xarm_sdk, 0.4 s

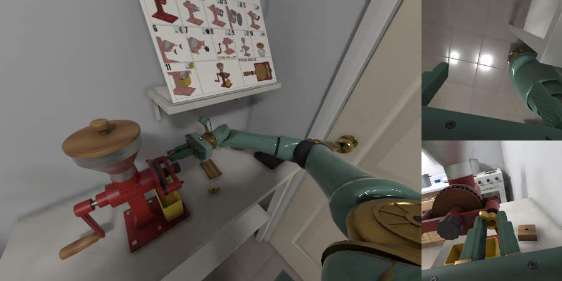R 526 -144 160, -1 100 0, 100 1 2, 16. L 330 465 182, 0 0 -100, 0 -100 0, 110. Base. Head -34 34. Camera 171 -50 455, 68 -47 -56, -57 -83 0
right.set_servo_cartesian([525.9, -143.6, 159.6, 76.5, -89.1, -166.2])
right.set_gripper_position(122)
left.set_servo_cartesian([330.2, 464.5, 181.7, -179.9, 0.2, 0.1])
left.set_gripper_position(850)
base.move(0.0, 0.0, 0.0)
head.move(-34.4, 34.4)

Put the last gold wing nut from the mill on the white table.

right.set_servo_cartesian([525.9, -160.0, 159.1, 92.7, -89.4, -182.3])
right.set_gripper_position(0)
left.set_servo_cartesian([330.2, 464.6, 181.6, -179.9, 0.2, 0.1])
base.move(0.0, 0.1, 0.0)
